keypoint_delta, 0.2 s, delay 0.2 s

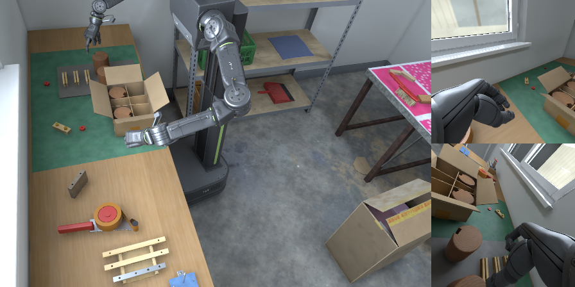R -502 1109 1543, 0 100 -1, -33 -1 -95, 57, tips 10 -3 104, 17 35 53, 3 98 104, -9 32 50, -18 32 45. L -192 1034 875, -10 82 57, 99 0 16, 7, tips 17 -29 105, 18 -49 105, 3 -49 105, -11 -50 102, -23 -57 92. Base. Camera 1336, 9 76 64, 99 -12 0

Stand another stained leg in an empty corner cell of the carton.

R505541569503499506502500497t500500500i500499500m499500501r500499500l501499500 L500500500504501500495501499t500500500m500500500r500500500l500500500 B500500500
